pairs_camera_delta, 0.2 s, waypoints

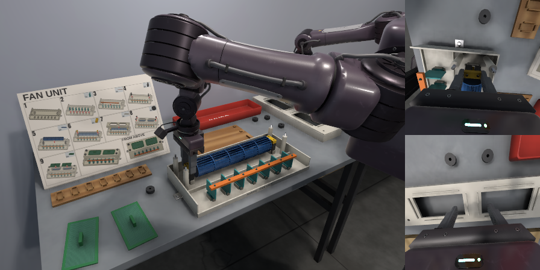R 419 -142 1243, -1 86 50, -52 -43 74, 71. L -43 94 844, -1 86 50, -50 -44 75, 39. Base. Camera 569, 1 -86 -51

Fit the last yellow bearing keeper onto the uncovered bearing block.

R: position x=+0 y=+4 z=+3 | L: position x=+0 y=+1 z=+0 grip=+10 | base forward=+0 left=+0 turn_left=+0.0
